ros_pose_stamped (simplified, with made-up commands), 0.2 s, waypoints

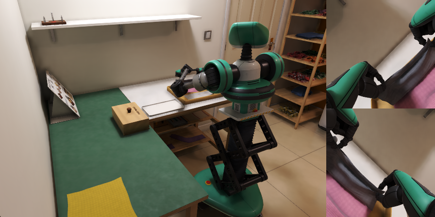R 692 -115 85, 32 0 -95, 93 19 32, 0, tips 15 39 123, 18 54 125, 7 45 63, -10 43 56, -22 42 51. L 692 75 101, 32 1 -95, -93 17 -32, 0, tips 16 -40 124, 18 -54 125, 7 -45 63, -10 -43 56, -22 -42 51. Base. Camera -952 1008 815, 80 -37 -47, -42 -91 0
right_pose: {position: {x: 0.6924, y: -0.1153, z: 0.0855}, orientation: {x: 0.630, y: 0.760, z: 0.104, w: 0.126}}
right_gripper: {position: 0.0000}
right_thumb: {thumb_x: 0.0149, thumb_y: 0.0386, thumb_z: 0.1235}
right_index: {index_x: 0.0181, index_y: 0.0535, index_z: 0.1250}
right_middle: {middle_x: 0.0067, middle_y: 0.0448, middle_z: 0.0628}
right_ring: {ring_x: -0.0101, ring_y: 0.0427, ring_z: 0.0556}
right_little: {little_x: -0.0220, little_y: 0.0419, little_z: 0.0508}
left_pose: {position: {x: 0.6922, y: 0.0747, z: 0.1010}, orientation: {x: -0.635, y: 0.755, z: -0.100, w: 0.129}}
left_gripper: {position: 0.0000}
left_thumb: {thumb_x: 0.0164, thumb_y: -0.0396, thumb_z: 0.1238}
left_index: {index_x: 0.0180, index_y: -0.0541, index_z: 0.1250}
left_middle: {middle_x: 0.0067, middle_y: -0.0451, middle_z: 0.0626}
left_ring: {ring_x: -0.0104, ring_y: -0.0429, ring_z: 0.0558}
left_little: {little_x: -0.0218, little_y: -0.0417, little_z: 0.0511}
base: {forward: 0.0000, left: 0.0000, turn_left: 0.000}

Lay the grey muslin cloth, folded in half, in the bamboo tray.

right_pose: {position: {x: 0.6845, y: -0.1155, z: 0.0788}, orientation: {x: 0.628, y: 0.757, z: 0.115, w: 0.139}}
right_thumb: {thumb_x: 0.0169, thumb_y: 0.0529, thumb_z: 0.1185}
right_index: {index_x: 0.0195, index_y: 0.0394, index_z: 0.1193}
right_middle: {middle_x: 0.0067, middle_y: 0.0449, middle_z: 0.0627}
right_ring: {ring_x: -0.0106, ring_y: 0.0423, ring_z: 0.0560}
right_little: {little_x: -0.0216, little_y: 0.0418, little_z: 0.0511}
left_pose: {position: {x: 0.6827, y: 0.0742, z: 0.0925}, orientation: {x: -0.633, y: 0.753, z: -0.111, w: 0.143}}
left_gripper: {position: 0.0005}
left_thumb: {thumb_x: 0.0165, thumb_y: -0.0542, thumb_z: 0.1185}
left_index: {index_x: 0.0193, index_y: -0.0386, index_z: 0.1186}
left_middle: {middle_x: 0.0067, middle_y: -0.0450, middle_z: 0.0629}
left_ring: {ring_x: -0.0105, ring_y: -0.0432, ring_z: 0.0555}
left_little: {little_x: -0.0214, little_y: -0.0417, little_z: 0.0512}
